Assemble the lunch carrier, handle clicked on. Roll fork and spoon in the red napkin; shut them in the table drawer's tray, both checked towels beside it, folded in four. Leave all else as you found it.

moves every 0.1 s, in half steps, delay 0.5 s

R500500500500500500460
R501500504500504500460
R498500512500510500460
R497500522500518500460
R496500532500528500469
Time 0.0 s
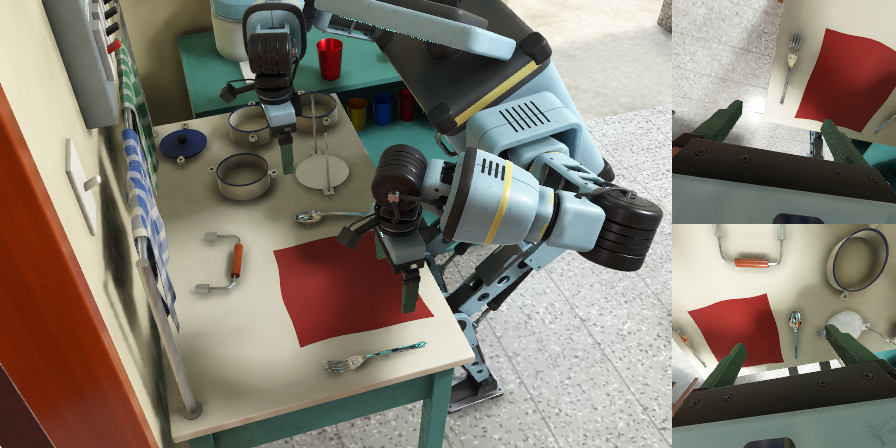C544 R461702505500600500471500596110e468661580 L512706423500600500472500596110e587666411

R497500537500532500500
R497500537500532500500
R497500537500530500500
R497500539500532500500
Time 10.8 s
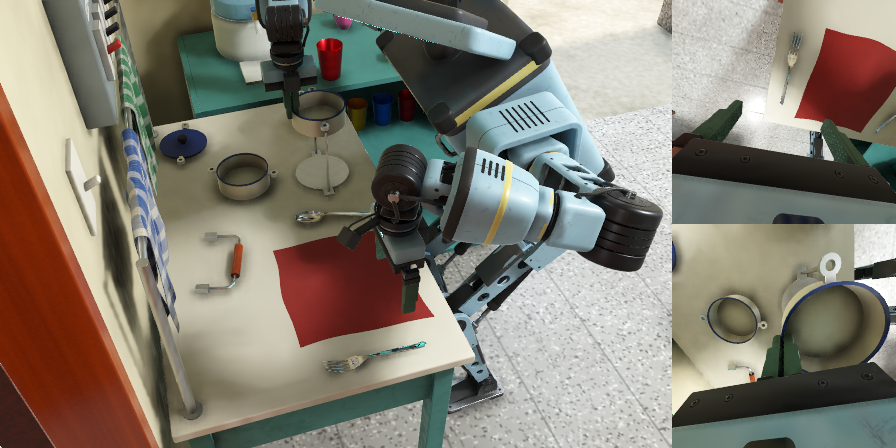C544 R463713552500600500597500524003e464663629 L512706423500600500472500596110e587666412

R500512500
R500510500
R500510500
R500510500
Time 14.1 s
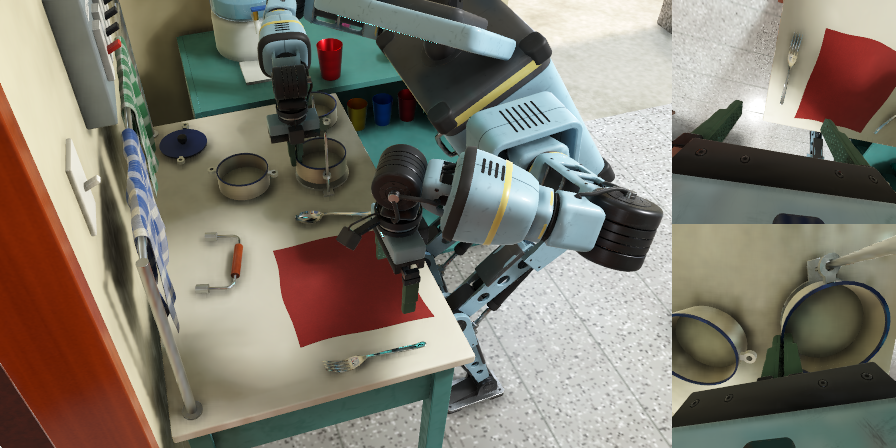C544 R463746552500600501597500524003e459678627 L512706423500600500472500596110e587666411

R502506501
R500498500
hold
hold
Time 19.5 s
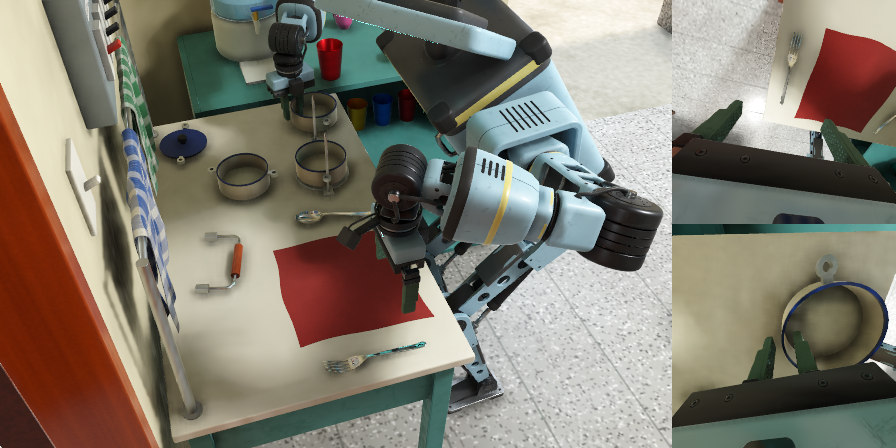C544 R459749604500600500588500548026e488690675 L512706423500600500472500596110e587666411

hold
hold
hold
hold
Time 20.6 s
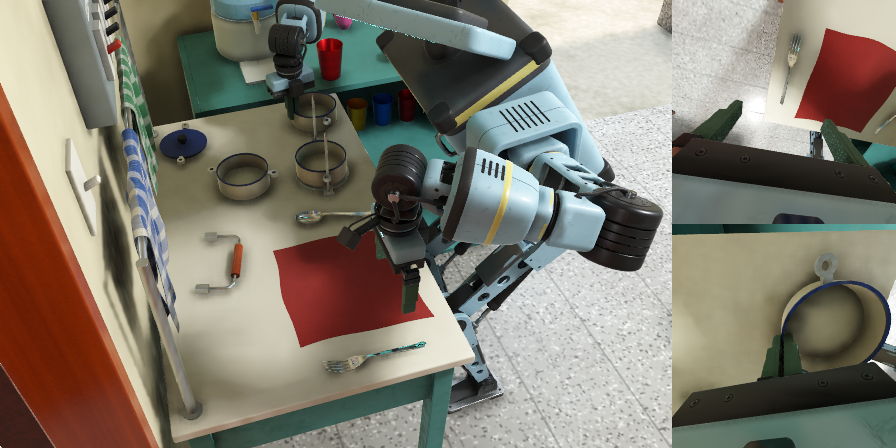C544 R459749604500600500588500548003e488691675 L512706423500600500472500596110e587666411

R489420482e483464480
R489420480e482460476
R490420478
R491422474
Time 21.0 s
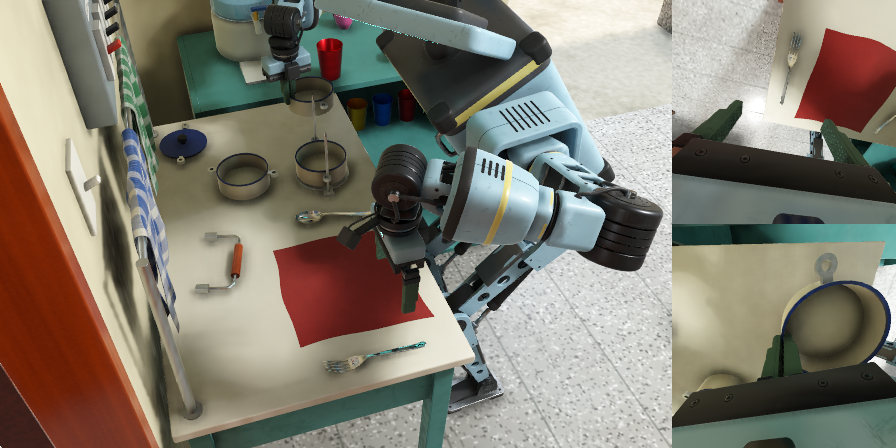C544 R457735604500600500588500548003e487687674 L512706423500600500472500596110e587666411

R495434467
R500446460500504500500
R506462447500510500500
R514478435500514500500
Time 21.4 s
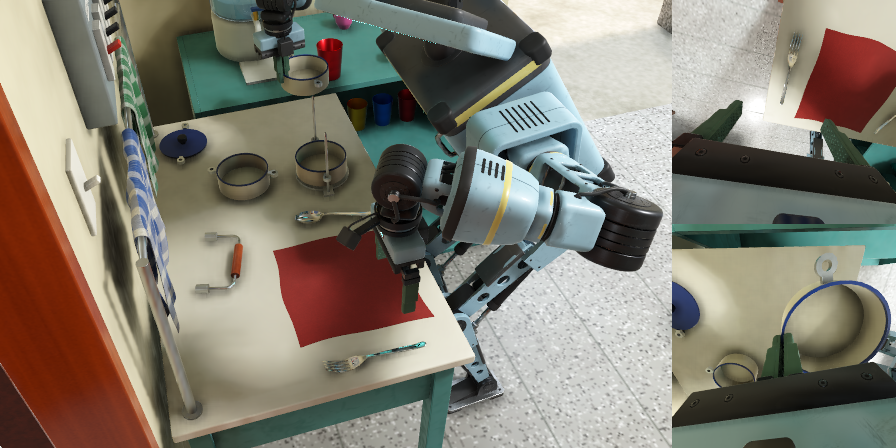C544 R454718600500600500588500548003e483680670 L512706423500600500472500596110e587666412

R519490424500516500500e475466446
R520496420500516500500e476466442
R521496418500518500500e475470438
R523498419498518499500e476474434
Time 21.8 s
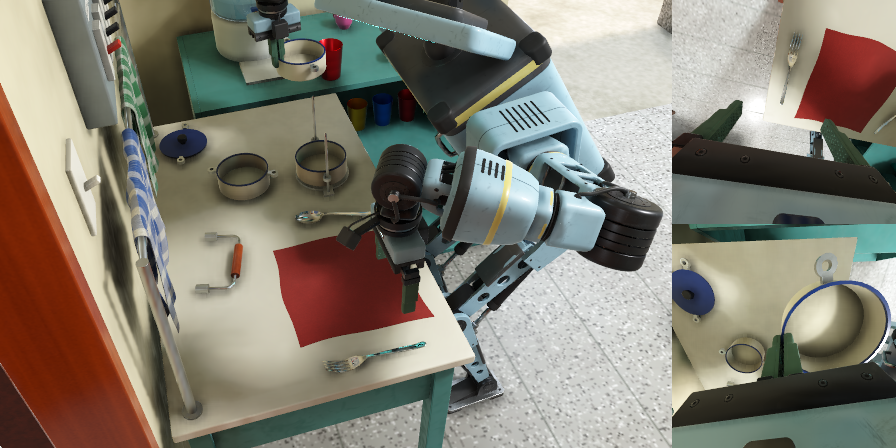C544 R454704592500600500589500546003e479672663 L512706423500600500472500596110e587666412

R522498421498516499500e481474433
R520502422500516500500e483476432
R518518434500512500500e484488443
R513534450500508500500e486500458
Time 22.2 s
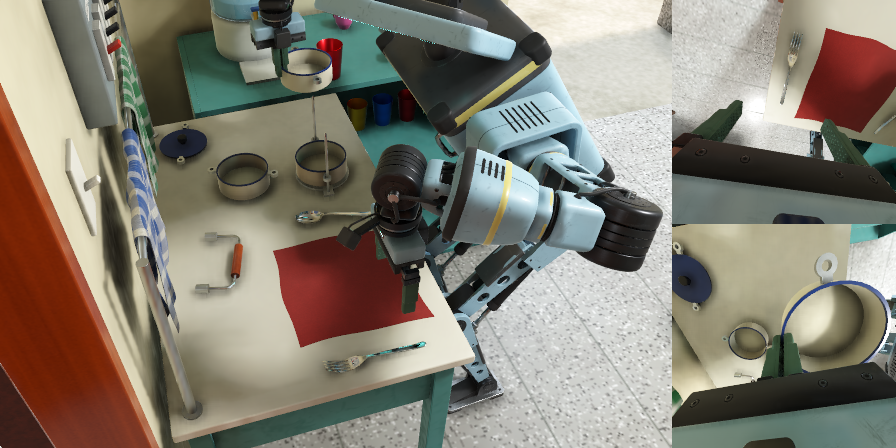C544 R457702575500600500594500535003e473665651 L512706423500600500472500596110e587666412

R509542469498504499500
R505538485
R502522494
hold
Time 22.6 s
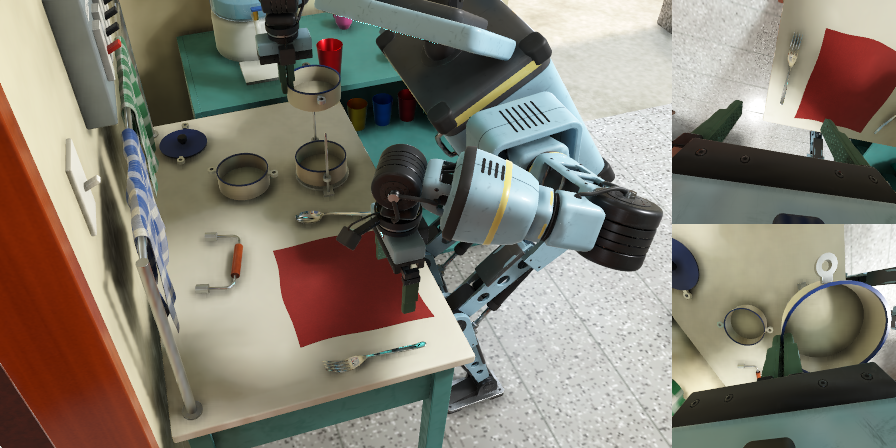C544 R462702558499600500597500522003e468659636 L512706423500600500472500596110e587666412

hold
R499500502
R499504502
R501508502501500498500
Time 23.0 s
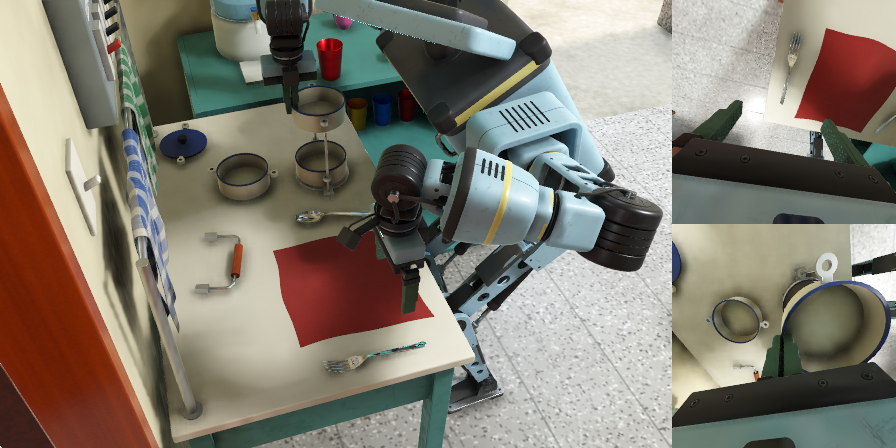C544 R463711552500600499598501520003e465661629 L512706423500600500472500596110e587666412

R502510501
R500512500502500499500
R500512500
R500510500
R500510500
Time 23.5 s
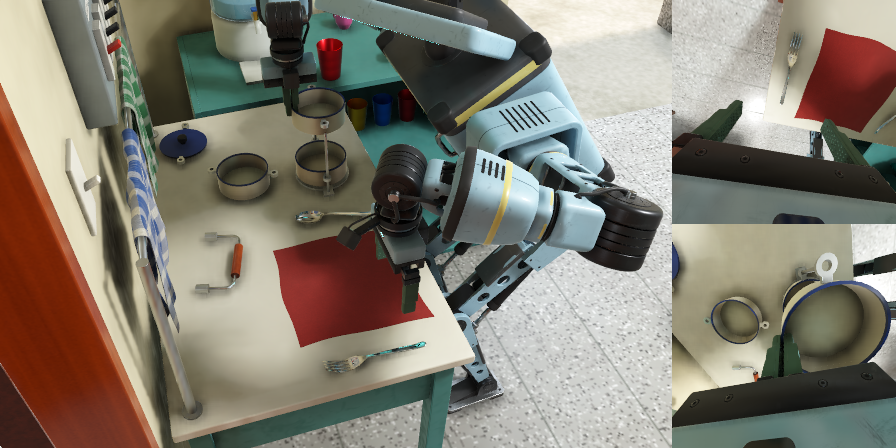C544 R463711552499600499598501520003e465661630 L512706423500600500472500596110e587666411

R500510500
R500510500
R500510500
R500512500
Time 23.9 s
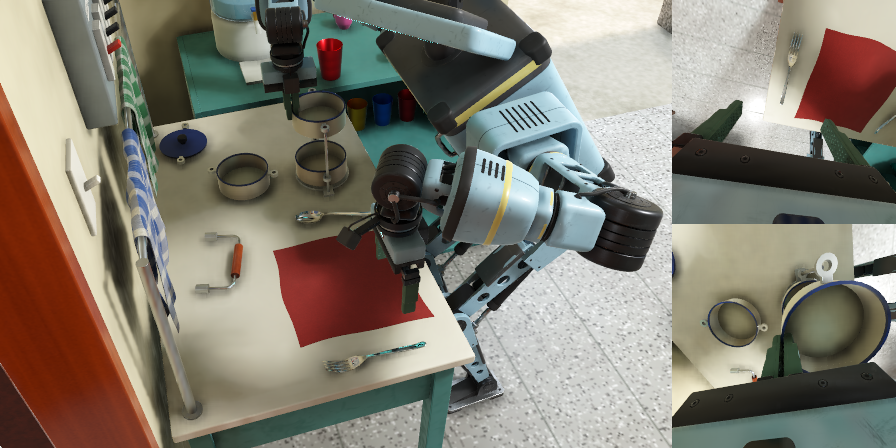C544 R463714553500600501598500520003e464663629 L512706423500600500472500596110e587666411

R500512500
R500510500
R500510500
R500510500
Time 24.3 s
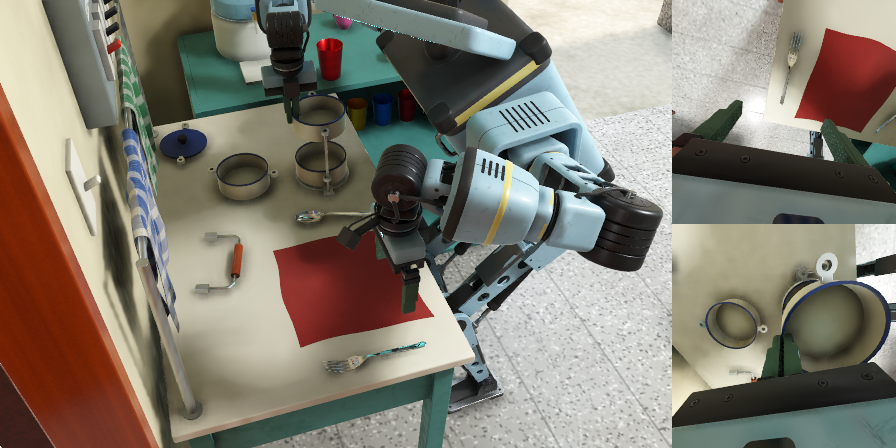C544 R463716553500600500598500520003e464664629 L512706423500600500472500596110e587666411

R500508500
hold
hold
hold
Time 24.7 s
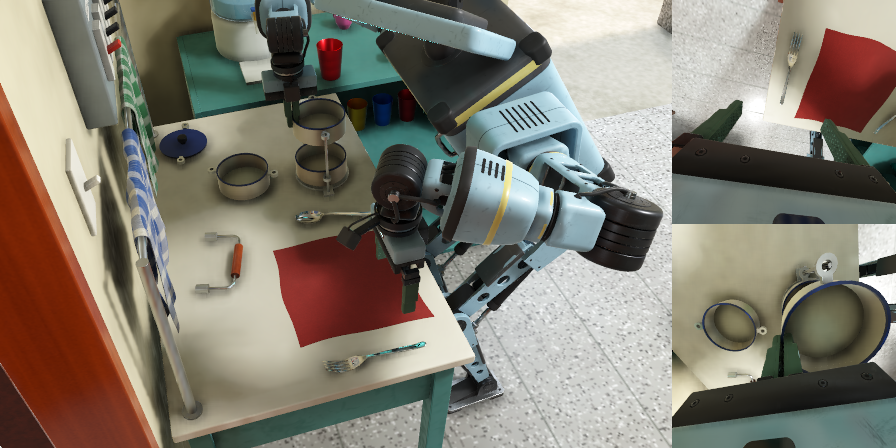C544 R463719553500600501598500520003e463665629 L512706423500600500472500596110e587666411

R500508500
R500518500
R500530500e498506501
R500540500498500499500
R502542499
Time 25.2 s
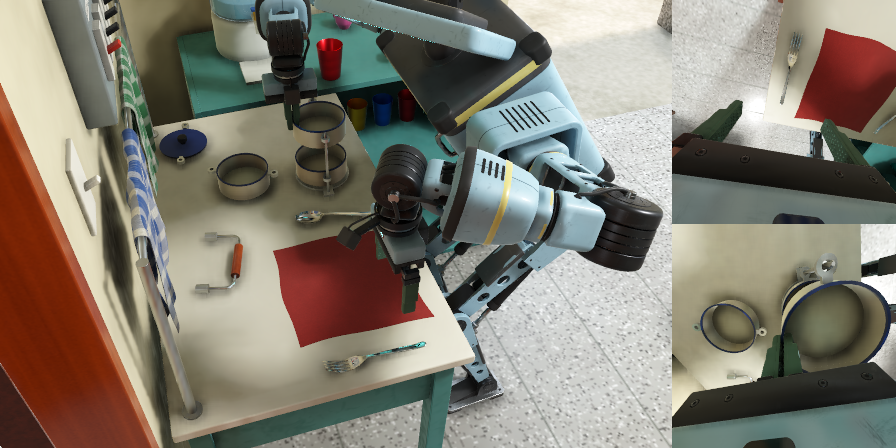C544 R463721553500600501598500520003e463666629 L512706423500600500472500596110e587666411

R500542500
R500534500
R500524500
hold
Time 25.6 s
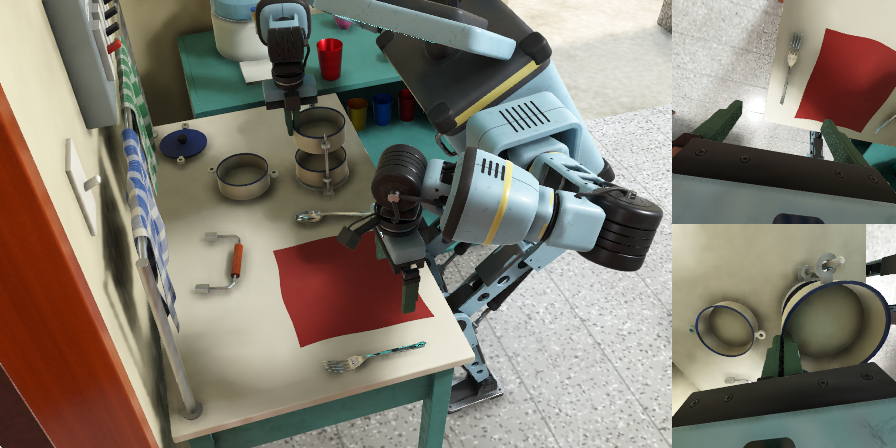C544 R463726552500600500598500520003e462667629 L512706423500600500472500596110e587666411

R500502500
hold
hold
R500500500
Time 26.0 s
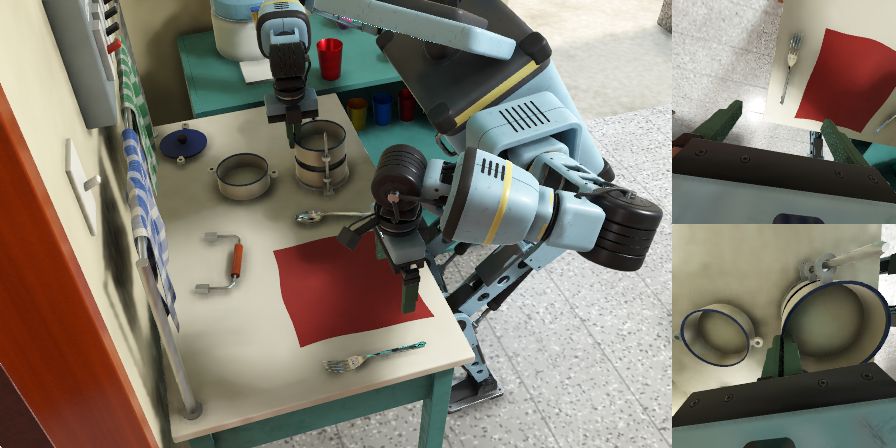C544 R463734552500600500598500520003e461671629 L512706423500600500472500596110e587666411

R500504500
R500506500
R500506500
R502506501
R502506501
R500506500
R500506500
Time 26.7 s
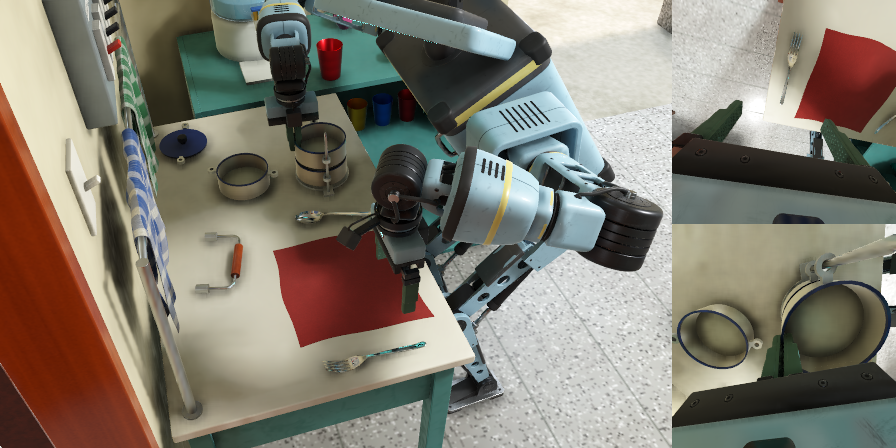C544 R463735552500600500598500520003e461672629 L512706423500600500472500596110e587666411

R500500500
hold
hold
hold
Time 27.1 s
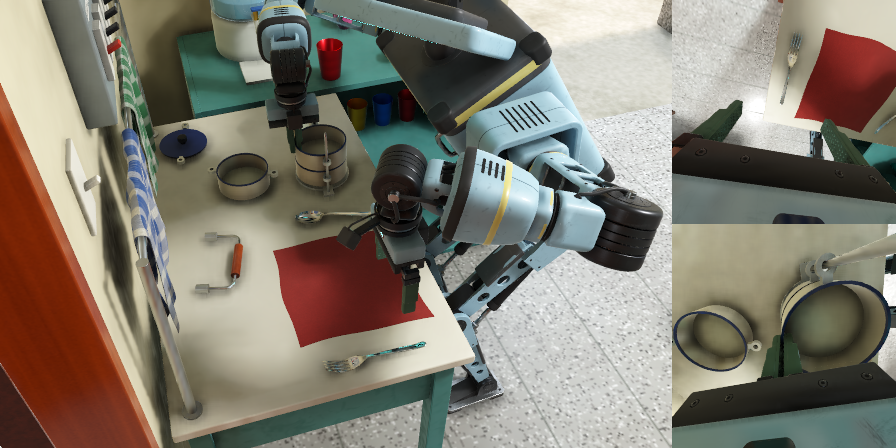C544 R463737552500600500598500520003e460673629 L512706423500600500472500596110e587666411

hold
hold
R500500500500500500527
hold
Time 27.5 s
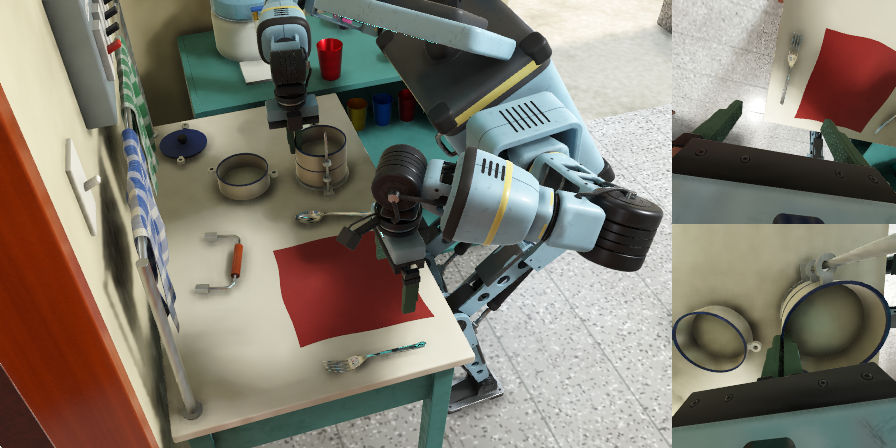C544 R463737552500600500598500520003e460673629 L512706423500600500472500596110e587666411

hold
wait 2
R500480500
R498454499
R490442497
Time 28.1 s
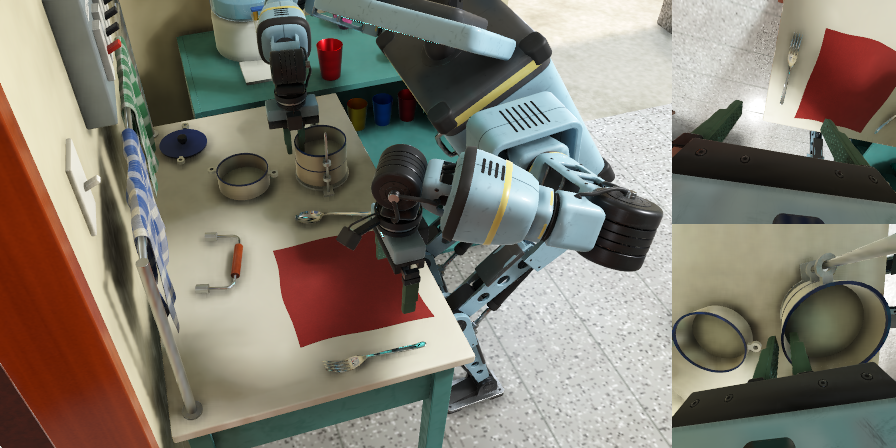C544 R463737552500600500598500520025e460673629 L512706423500600500472500596110e587666411

R479446494
R479464494
hold
hold
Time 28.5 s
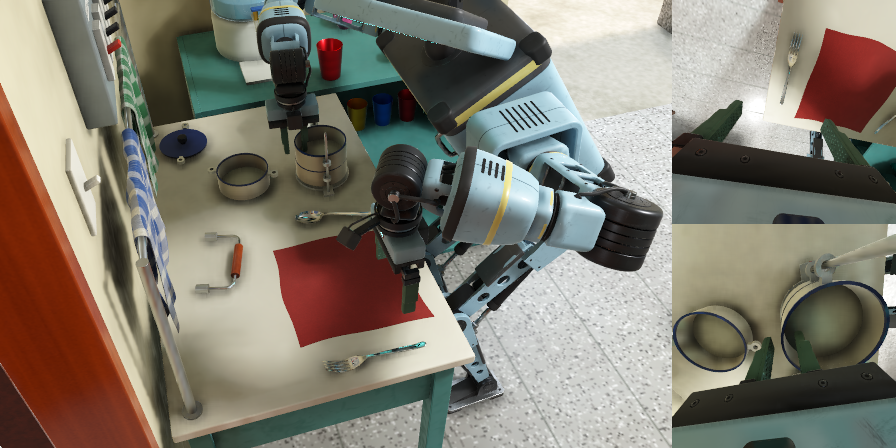C544 R463736552500600500598500520030e461673629 L512706423500600500472500596110e587666411

hold
hold
R468500482500486500500
R439498467499472502500e490506464
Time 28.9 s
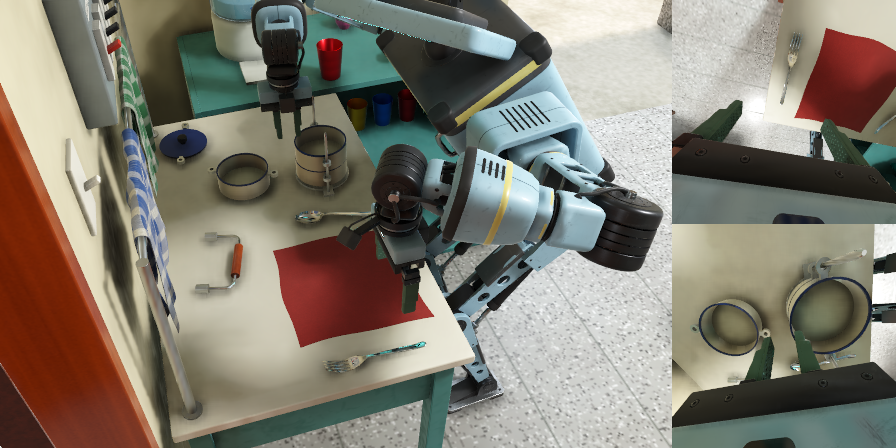C544 R460725551500600500598500520030e462669629 L512706423500600500472500596110e587666411

R437500466499468502500e491506462
R452504473500466500500e493506469
R467508477500466500500e492514472
R476510482499466502500e493514481
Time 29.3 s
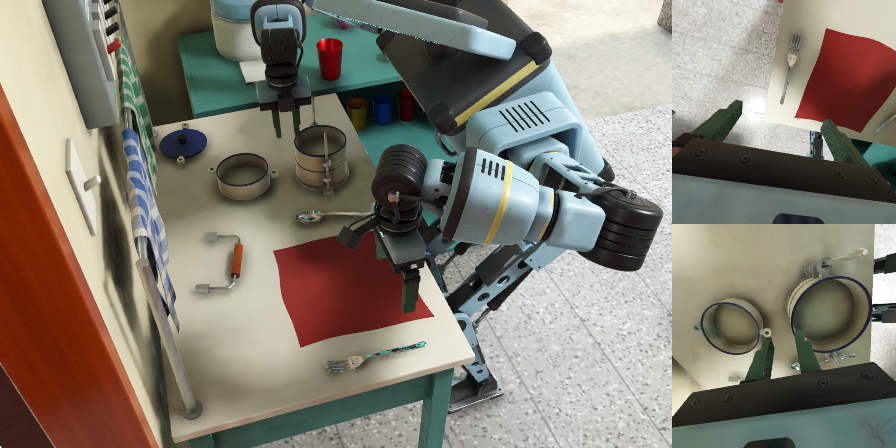C544 R460725551500600500598500520030e462669628 L512706423500600500472500596110e587666411

R480510483499466502500
R481510486500468500500
R482512484500468500500
R482512484499466502500
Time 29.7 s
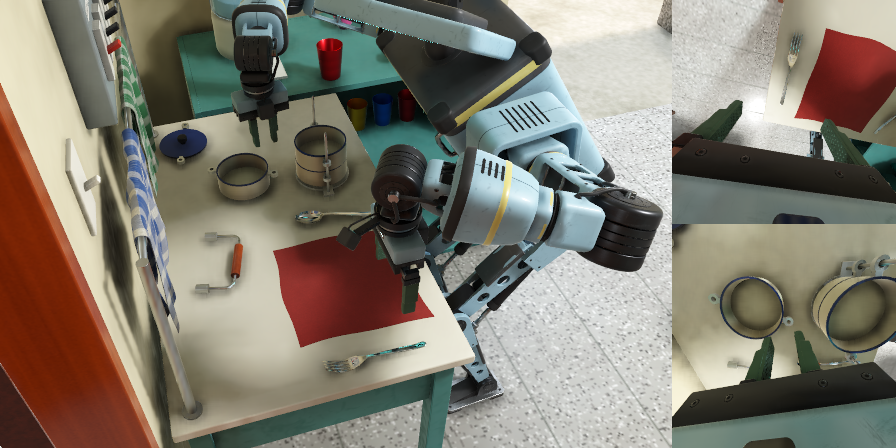C544 R447725544500600500590500545030e460670621 L512706423500600500472500596110e587666411

R481512486499466502500
R481510486500468500500
R482512484500468500500
R482512484500466500500
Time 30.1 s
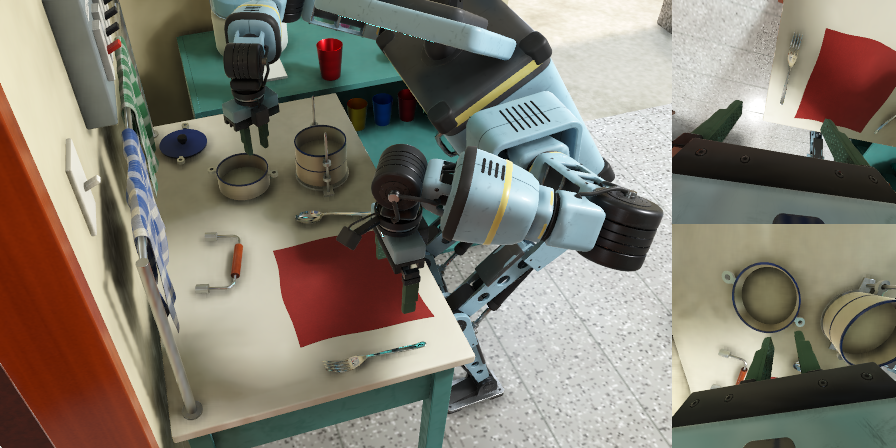C544 R443727541500600500576500565030e458673617 L512706423500600500472500596110e587666411

R482512484500466500500
R481512486500468500500
R481510486500468500500
R484510485499466502496
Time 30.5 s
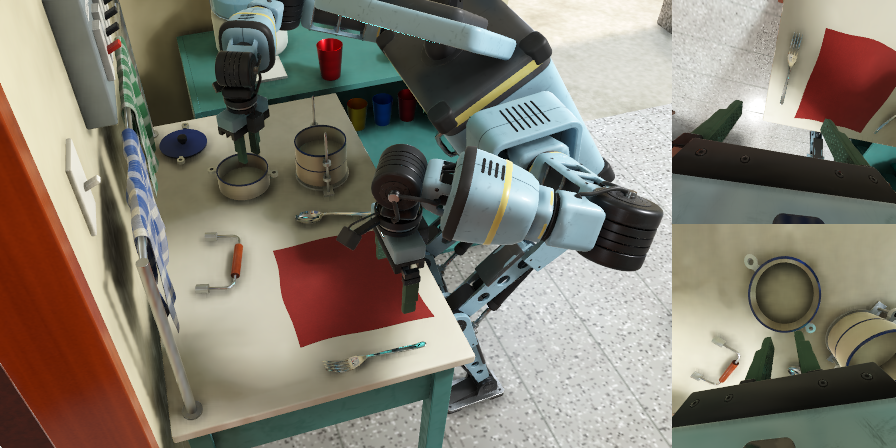C544 R438730538500600500557500582030e457676613 L512706423500600500472500596110e587666411

R484516485499468502500
R485526487500470500500
R490548493500482500500e497516489
R495566496500494500500e497528497
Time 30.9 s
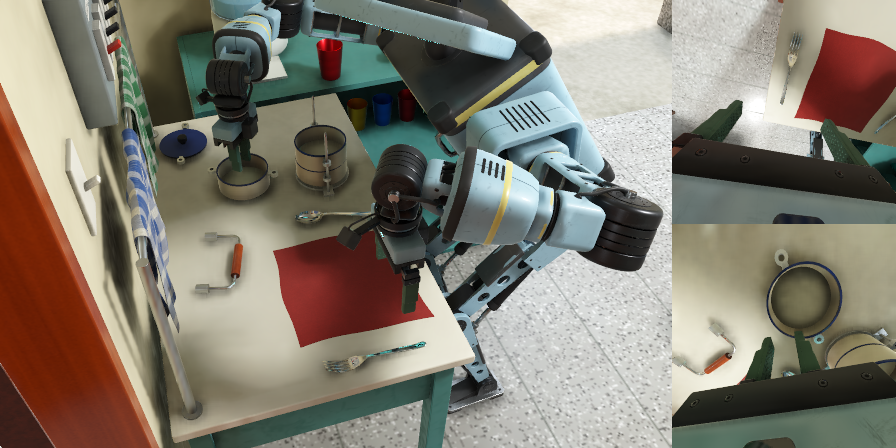C544 R434732534500600500534500594030e457679609 L512706423500600500472500596110e587666411

R498558499e496528499
R500540500
R500524500
R500514500
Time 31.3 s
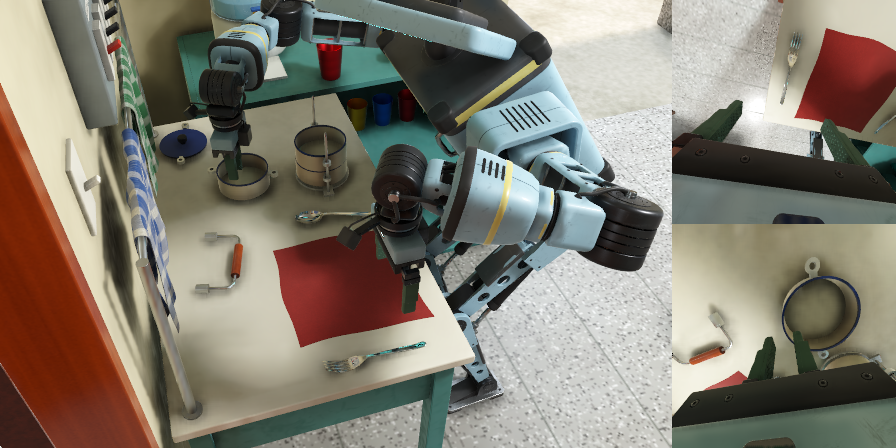C544 R431736532500600500513500599026e456682604 L512706423500600500472500596110e587666411

R500508500
hold
hold
R500500500500500500474
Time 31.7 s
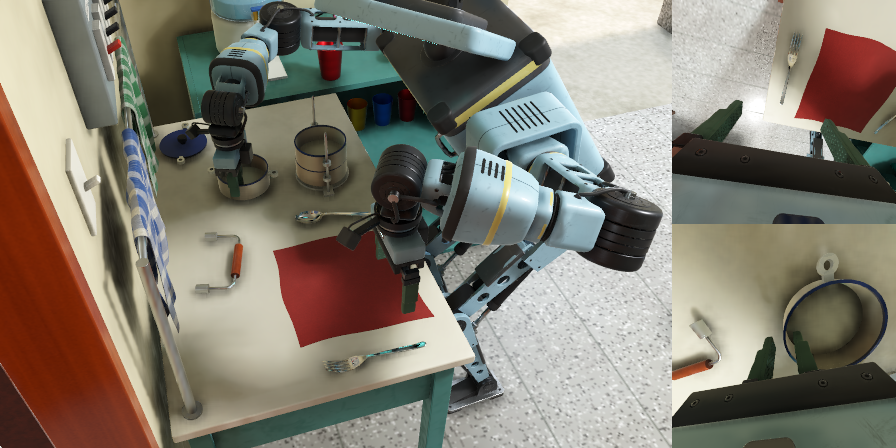C544 R431748531500600500511500599026e455687604 L512706423500600500472500596110e587666412

hold
hold
hold
hold
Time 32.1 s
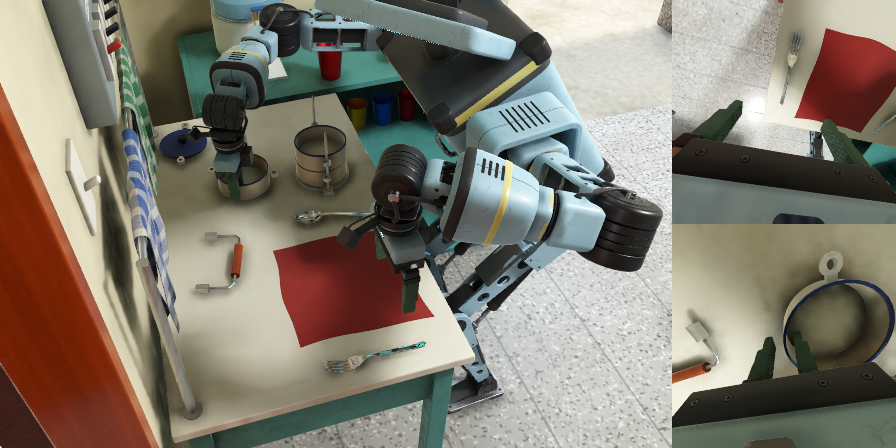C544 R431750531500600500511500599026e455688604 L512706423500600500472500596110e587666412

hold
hold
hold
R500480500
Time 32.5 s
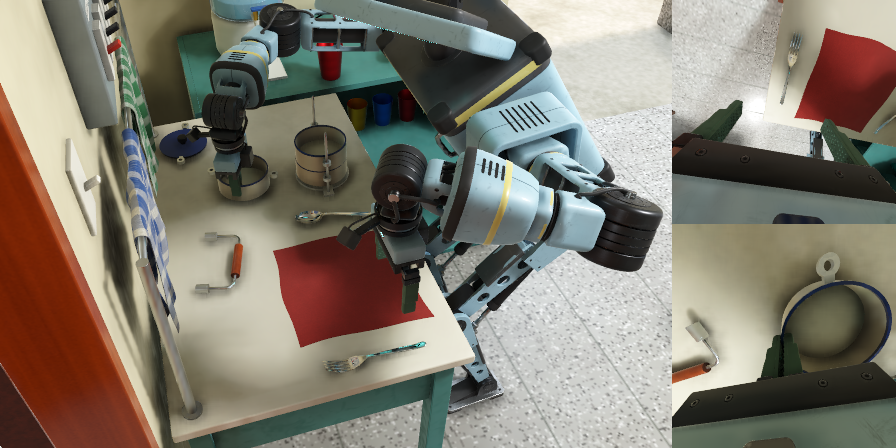C544 R431750531500600500511500599003e455688604 L512706423500600500472500596110e587666412

R500460500
R502438501
R503428503500502500500
R506430506500514500500
R510442509500524500500
R513452512500530500500
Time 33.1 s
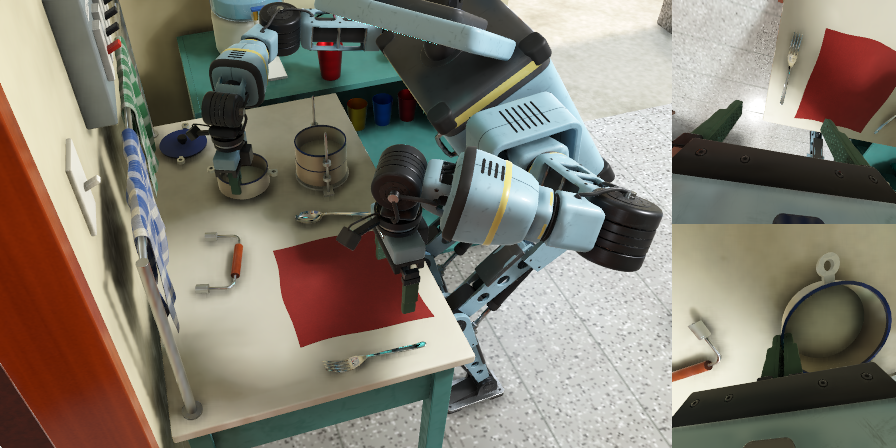C544 R430747531500600500511500599003e455687604 L512706423500600500472500596110e587666412

R514458515500534500500
R516458515502534499500
R516460515502534499500e508470515
R514460515500534500500e509466517
